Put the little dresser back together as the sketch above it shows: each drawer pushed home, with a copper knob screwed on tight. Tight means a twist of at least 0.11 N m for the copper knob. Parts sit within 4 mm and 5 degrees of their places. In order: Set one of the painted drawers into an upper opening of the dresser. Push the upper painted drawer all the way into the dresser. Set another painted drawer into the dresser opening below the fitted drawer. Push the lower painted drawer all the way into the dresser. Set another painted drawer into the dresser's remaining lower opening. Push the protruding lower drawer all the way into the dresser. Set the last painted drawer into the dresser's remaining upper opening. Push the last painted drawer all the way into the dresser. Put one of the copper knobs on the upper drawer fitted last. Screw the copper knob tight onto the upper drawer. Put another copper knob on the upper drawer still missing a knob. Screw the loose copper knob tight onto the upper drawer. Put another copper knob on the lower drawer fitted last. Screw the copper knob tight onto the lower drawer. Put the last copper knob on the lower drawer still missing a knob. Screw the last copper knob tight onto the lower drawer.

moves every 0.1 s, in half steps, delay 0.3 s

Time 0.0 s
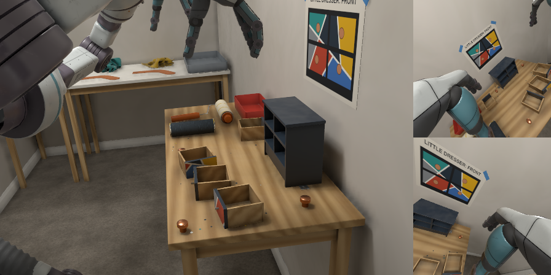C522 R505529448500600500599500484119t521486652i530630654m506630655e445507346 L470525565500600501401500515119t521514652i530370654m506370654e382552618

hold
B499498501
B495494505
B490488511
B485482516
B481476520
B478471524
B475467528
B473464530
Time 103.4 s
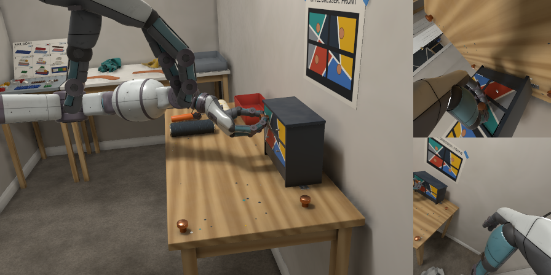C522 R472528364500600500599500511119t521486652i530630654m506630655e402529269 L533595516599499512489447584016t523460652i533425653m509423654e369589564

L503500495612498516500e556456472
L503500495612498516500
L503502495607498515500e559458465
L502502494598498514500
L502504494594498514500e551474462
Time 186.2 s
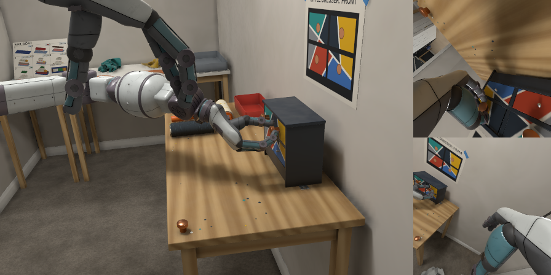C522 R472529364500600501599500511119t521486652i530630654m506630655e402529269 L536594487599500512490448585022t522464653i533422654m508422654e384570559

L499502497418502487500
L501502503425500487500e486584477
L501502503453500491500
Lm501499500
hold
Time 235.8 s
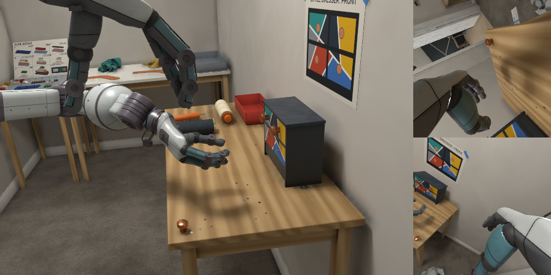C522 R472529364500600500599500511119t521486652i530630654m506630655e402529269 L499597464596526512491487599045t521475653i534409655m509409655e369584566

L462506437474488555500
L467508440477488557500
L471514445481488559500
L475516450484490561500e561480458
L479520455488492562500
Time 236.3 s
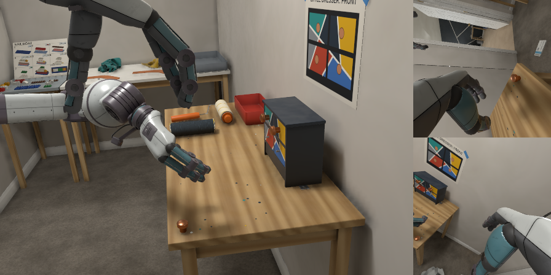C522 R472528364500600500599500511119t521486652i530630654m506630655e402529269 L486600446573568509478510597045t521475653i534409655m509409655e378587559

L483524460489494560500
L487530465491496558500
L493532474492496552500
L498534482495498540500
L499534490498500525500
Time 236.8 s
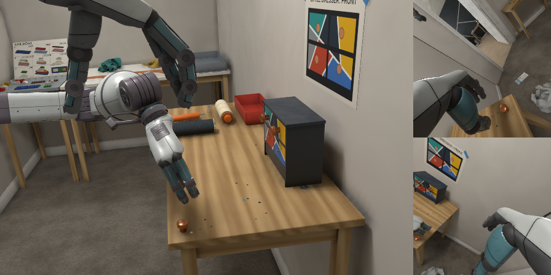C522 R472529364500600500599500511119t521486652i530630654m506630655e402529269 L478607434527596503466507594045t521475653i534409655m509409655e393584548

L501530496498500513500
L500516500
hold
hold
hold
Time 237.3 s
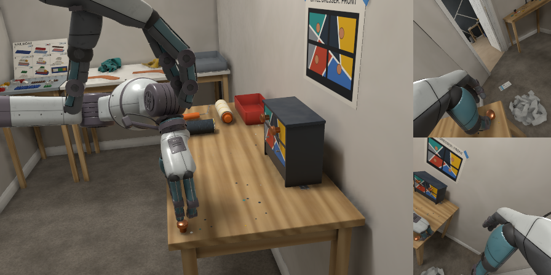C522 R472529364500600500599500511119t521486652i530630654m506630655e402529269 L476615430500600500464500593045t521475653i534409655m509409655e400587540

L499518504e493502507
L498534506e489510510
L498544506e488518507
L499540502e491518503
L500536500
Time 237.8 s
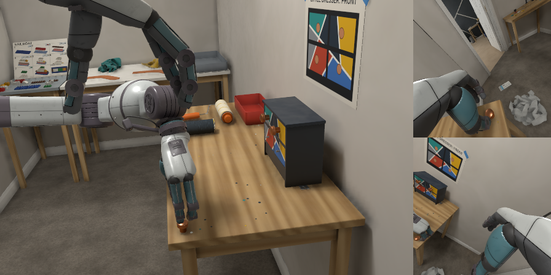C522 R472529364500600500599500511119t521486652i530630654m506630655e402529269 L476617431501600500464500593045t521475653i534409655m509409655e399588541

L500530500
L500518500
hold
L500500500
hold
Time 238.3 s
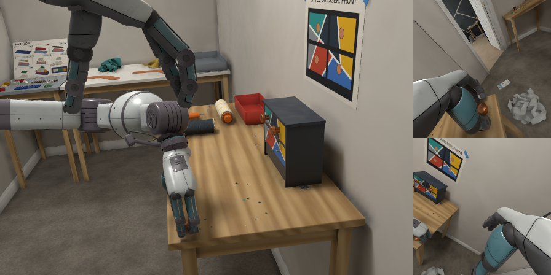C522 R472529364500600500599500511119t521486652i530630654m506630655e402529269 L476627431501600500464500593045t521475653i534409655m509409655e397592541

hold
hold
hold
L499498502
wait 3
Lt500497500i500504500m500504500
Lt500493500i500507500m500507500
Lt500490500i500510500m500510500
Lt500489500i500511500m500511500
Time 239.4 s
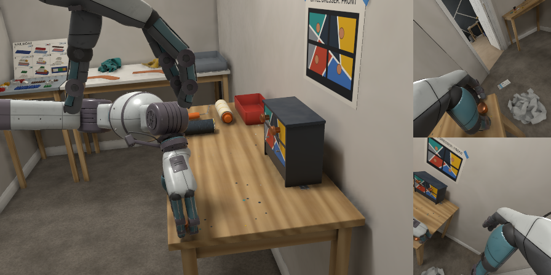C522 R472529364500600500599500511119t521486652i530630654m506630655e402529269 L475627431501600500464500593045t521475653i534409655m509409655e397592541

L502500501498502499500t500490500i500505500m500505500
Lt500498500i500506500m500505500
Lt500502500i500501500m500501500
Lt501491497i499507498m500507497
Lt502477493i498511496m500511495
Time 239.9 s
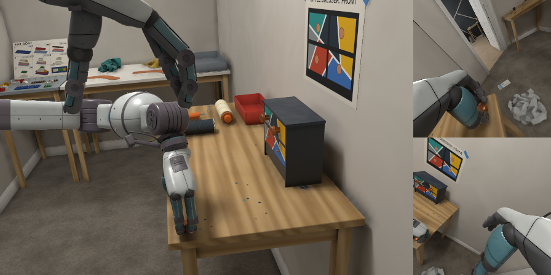C522 R472529364500600500599500511119t521486652i530630654m506630655e402529269 L476627432501600499465501594020t522462653i534421655m509421655e397592542

Lt503469489i498515495m499514494
Lt503471489i498514495m499513494
L500494500t503471489i497516495m499515494
L500476507502502494500
L504456519503504485500t503473490
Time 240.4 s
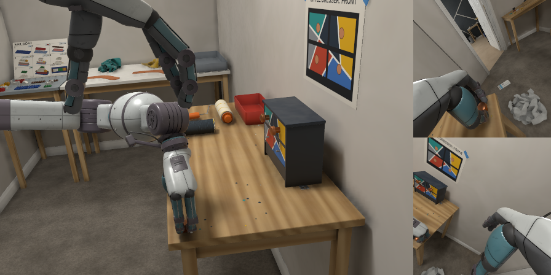C522 R472529364500600500599500511119t521486652i530630654m506630655e402529269 L476627432501600499465501594016t522460652i534424654m509424654e397592542

L514448545505510470500t503474491i498514495m499514494
L522450569508516458500t503477492i498513495m499512495
L529464588511518450500t502479493i498512496m500511496e443478558
L533474596511518450500t502481494i498510496m500510496
L536484598515518452500t502482494i498510497
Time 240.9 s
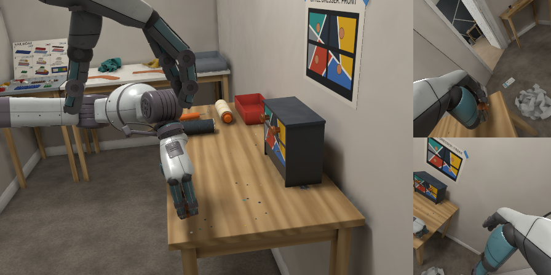C522 R472529364500600501599500511119t521486652i530630654m506630655e402529269 L478618438516599502470503595016t522460652i534425655m509424654e395589545

L538490599516516453500
L539494597517514452500t502483495i498509497m499510496
L541498598517514452500t502482495i498510497e431496543
L542500597519514453500t502481494e438494536
L546500597521512454500e444498530
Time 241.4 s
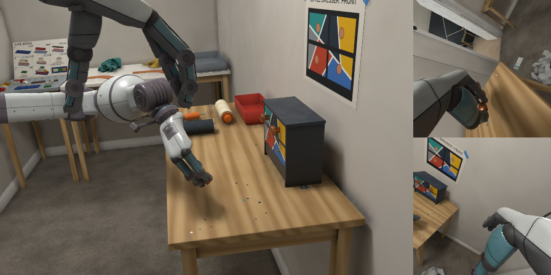C522 R472529364500600501599500511119t521486652i530630654m506630655e402529269 L489612463558581507487501599016t522461652i534425655m509424654e378586559

L547504596520510455500e450502525
L550506595520508455500
L553506594522508455500
L557510592522506455500
L561510585524504456500
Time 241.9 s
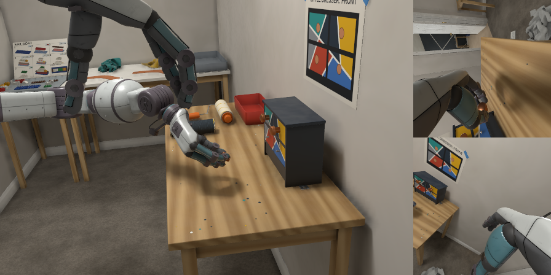C522 R472529364500600500599500511119t521486652i530630654m506630655e402529269 L502610488586550510495487599016t522461653i534425655m508424654e363586568

L564510578522502459500
L563508560517502466500
L557508544513500473500
L546506525509500482500e524530478
L536504511
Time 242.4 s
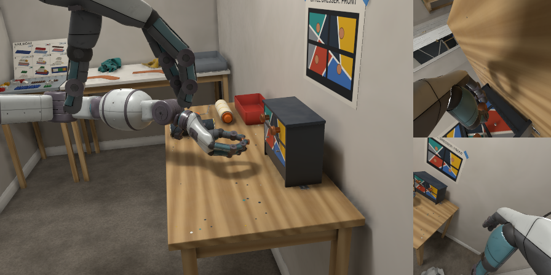C522 R472529364500600500599500511119t521486652i530630654m506630655e402529269 L519611511599512512492470595016t522461653i534425655m508424654e358590569

L521498501
L507502497500500500500
hold
hold
L503500499501500498500
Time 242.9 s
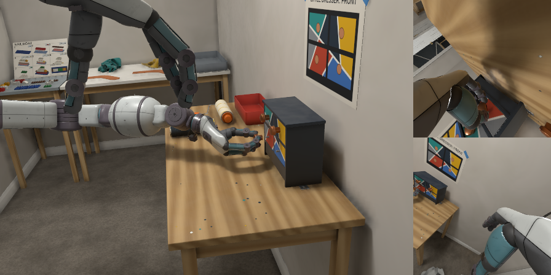C522 R472529364500600500599500511119t521486652i530630654m506630655e402529269 L528612516599501512489466593016t522461653i534425655m508424654e363597564

L507500500
L512502500
L512502500
L512502500
L512500503
L512498503
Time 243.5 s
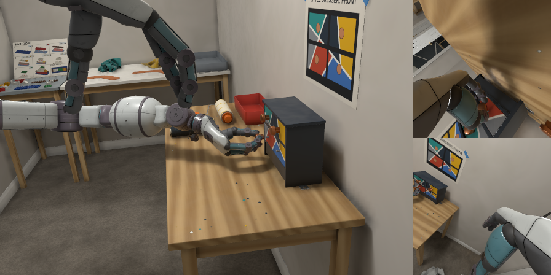C522 R472529364500600500599500511119t521486652i530630654m506630655e402529269 L529611516599500512489466593016t522461653i534425655m508424654e364598563

L512498500
hold
hold
L504498501527500503500
L503498499553500506500
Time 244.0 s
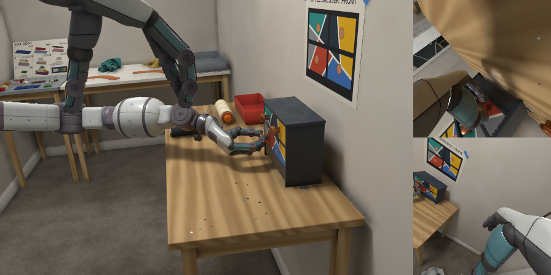C522 R472529364500600500599500511119t521486652i530630654m506630655e402529269 L532612516599500512489466593016t522461653i534425655m508424654e367599561

L503498499568500509500
L503498499571500508500
L503498499576500509500
L503498499586498511500t500481494
L503498499595498512500
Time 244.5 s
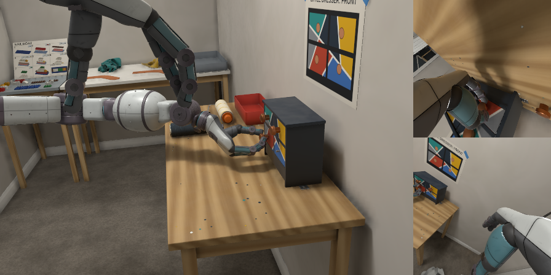C522 R472528364500600500599500511119t521486652i530630654m506630655e402529269 L532612516599500511491439579016t522461653i534425655m508425654e370590563

L504498498599498512500
L504498498601498513500e557472468
L504500498601496513500
L504500498601496511500
L504500498601498511500
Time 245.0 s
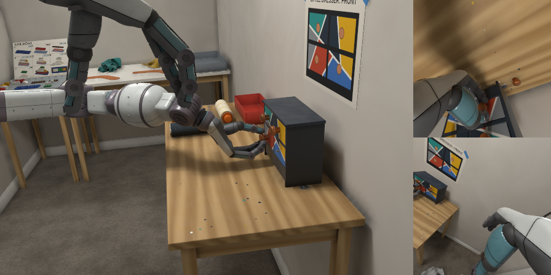C522 R472528364500600500599500511119t521486652i530630654m506630655e402529269 L532611516599500510498401513016t522461653i534425655m508424654e379583560

L503500499602498512500e551482462
L503500499602498512500
L503502499601498511500
L503502499601498511500
L503502499592498510500e532486469
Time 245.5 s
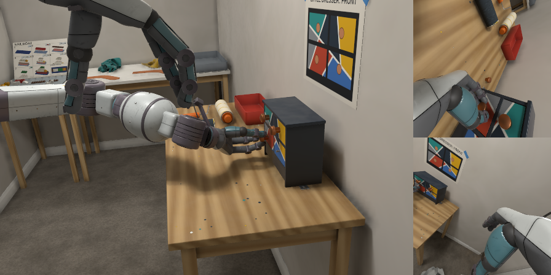C522 R472528364500600500599500511119t521486652i530630654m506630655e402529269 L532611515599500511508428431016t521461653i534425655m508424654e392578551

L503502499556500506500
L503500499521500501500
hold
hold
L503500502t500487497i499507498m500506498
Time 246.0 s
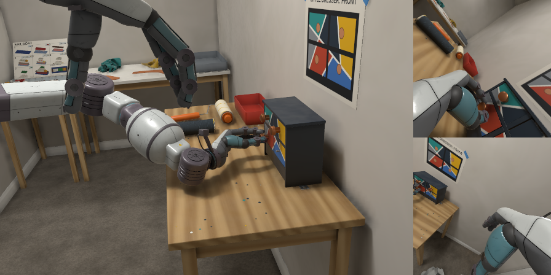C522 R472528364500600500599500511119t521486652i530630654m506630655e402529269 L533611515599500512512498401016t521461653i534425655m508424654e400574544

L503500502498500499500t500496499i500502499m500502499
L502500501494500498500t500501500i500499500m500499500
L502500501482500498500
L500500500448500495500i500499500m500499500
L500500500414500489500t501500500i500499500m500499500
L497500501396500487500t501503500i500496500m500497500
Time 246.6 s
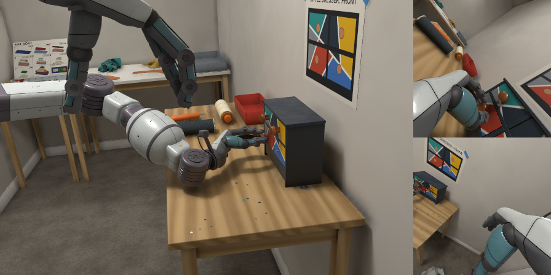C522 R472528364500600500599500511119t521486652i530630654m506630655e402529269 L532611515599500512512496401019t521463653i534424655m508423654e400575544

L497500501393502488500t501504500i499495500m500496500e459508538
L497498501393502488500t500504500
L499498502393502488500t500502500i500497500
L499498502393502488500t500499500m501499500
L499500504393502488500t500499500
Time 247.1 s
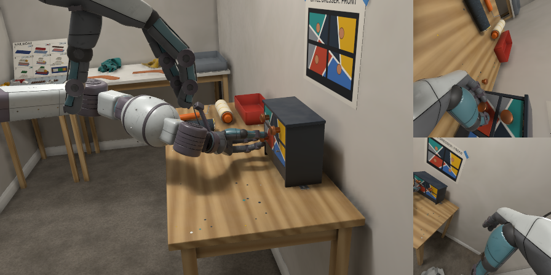C522 R472529364500600501599500511119t521486652i530630654m506630655e402529269 L532611515599499512508425434026t522466653i533419655m508419654e393578550

L498500503393504488500
L498502503393504488500e442518534
L499500502399504487500
L499500502405504488500
L501502503417504489500
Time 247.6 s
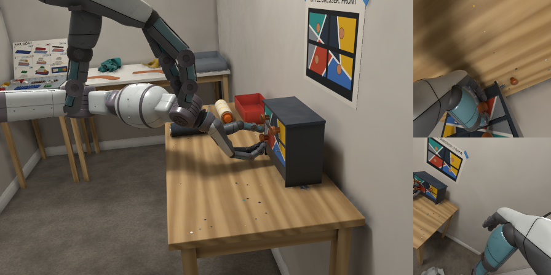C522 R472529364500600501599500511119t521486652i530630654m506630655e402529269 L532611516599500513497403524028t521466653i534417655m509418655e379583559

L499502504428502489500e471540505
L499504502434502491500e475566491
L500504500448502492500
L501504503471500493500
hold
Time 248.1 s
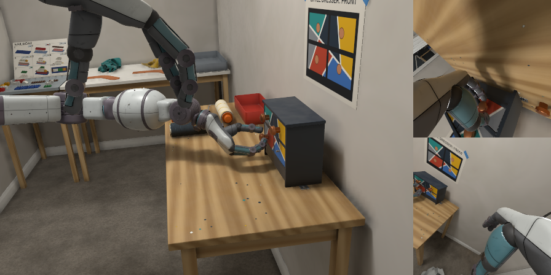C522 R472529364500600500599500511119t521486652i530630654m506630655e402529269 L532611516599500512490449585028t521466653i534417655m509418655e369590564

L499502497
hold
Lt500498500i500503500m500503500
Lt500496500i500505500m500505500
Li500505500m500505500
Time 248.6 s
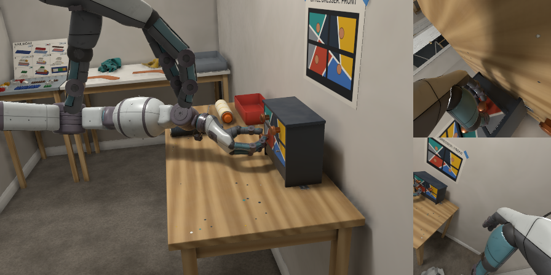C522 R472529364500600500599500511119t521486652i530630654m506630655e402529269 L532611516599499512489466593028t521466653i534417655m509418655e366600561

L500500500502500501500t500496500i500506500m500505500
Li500500499m500500499
L499500502502500501500i500502499m500502499
L500500500509500501500t501487496i499508497m499507497
L500500500527500503500t502476492i498514496m499513495
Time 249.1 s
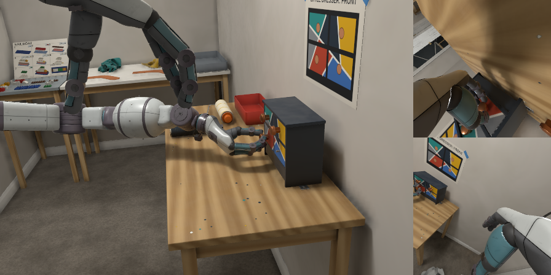C522 R472529364500600500599500511119t521486652i530630654m506630655e402529269 L532611516599500512489465593020t522463653i534422655m509423655e367599561

L501500498544500505500t503470489i497516495m499516494
L501500498559500508500
L500500500567500510500t503471489i497515495
L503498499576500512500t503472489m500513494
L503498499588500512500t502474491i498513496m500512495
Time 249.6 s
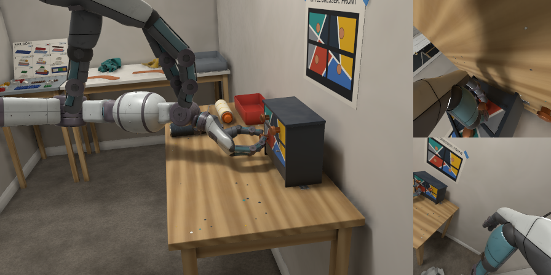C522 R472529364500600500599500511119t521486652i530630654m506630655e402529269 L532611516599499511490445583015t522460653i534424654m508425654e368593563

L503500499597498513500t502476492i498512496m500511495
L503500499602498512500t501478492m499511495
L503500499604498513500t501480494i499511497m499510496
L503500499604498513500t501482494i499510497m499509496
L503500499602496512500e558478462
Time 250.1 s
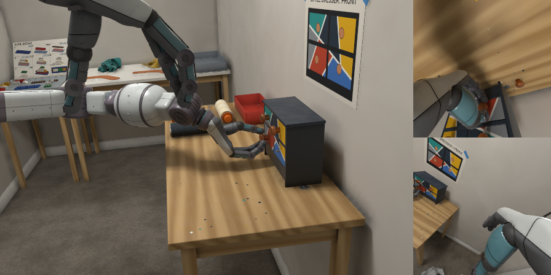C522 R472528364500600500599500511119t521486652i530630654m506630655e402529269 L532611516599500511497402521015t522460653i533424654m509425654e376584561

L503500499602496512500t501483495i498509498m500508497
L503500499602498512500
L503500499602498512500i498509497
L503500499602498512500
L503502499602498512500t501484495i499507497m500507497e541484462
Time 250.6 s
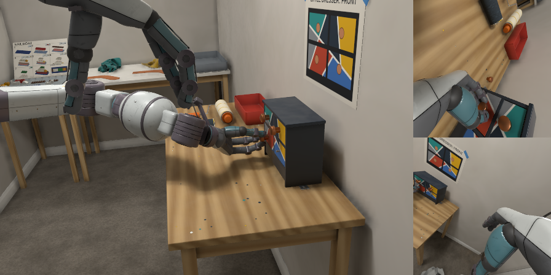C522 R472529364500600500599500511119t521486652i530630654m506630655e402529269 L532611515599500511507425435016t522461653i534424655m508425654e390579553

L503502499584498510500i499507498
L503502499547498505500t501483495
Lt502481494i498508497m500508496
Li498509497
hold
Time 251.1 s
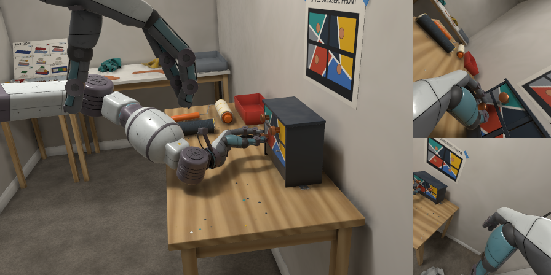C522 R472529364500600500599500511119t521486652i530630654m506630655e402529269 L532611515599500511511498401016t521461653i534425654m508425654e399575545

Lt501489497i499505499m500505498
L502500501497500501500t500499500i500501500m500501500
L502500501496500499500t500501500i500499500m500499500
L502500501491500499500t500501500
L503500499471500497500t500501500i500499500m500499500
L500500500432500494500i500499500m500499500
L498500499404500490500t501504500i500495500m500496500
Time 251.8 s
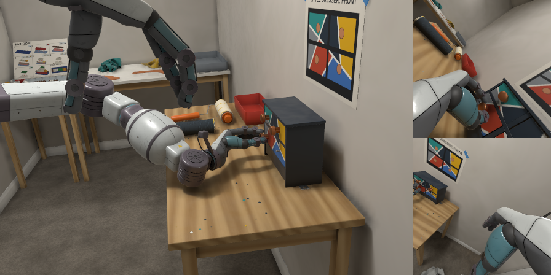C522 R472529364500600500599500511119t521486652i530630654m506630655e402529269 L532611515599500512512499401018t521463653i534424655m509424654e400575544

L498500499393500488500m500496500e464508534
L499500502393500488500t500503500i500497500
L499500502393502488500i500499500m500498500
L499500502393502488500i500499500
L498500503393502488500
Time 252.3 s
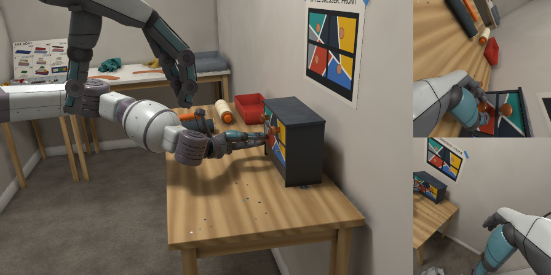C522 R472529364500600501599500511119t521486652i530630654m506630655e402529269 L532611515599499512509441420026t521466653i534419654m509419654e394578549

L498500503393504488500
L499502502393504488500
L501502503396504487500e447518530
L499502502401504488500
L498500503408504488500
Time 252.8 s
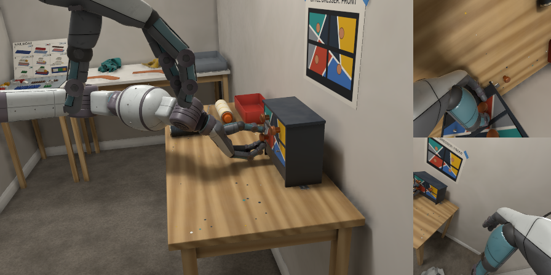C522 R472529364500600501599500511119t521486652i530630654m506630655e402529269 L532611516599499513499400503029t521467653i534417654m509418654e381583558

L499502502421504489500
L501502503432502491500e473554497
L502504501439502491500
L499506502457500493500
L499504502480500494500
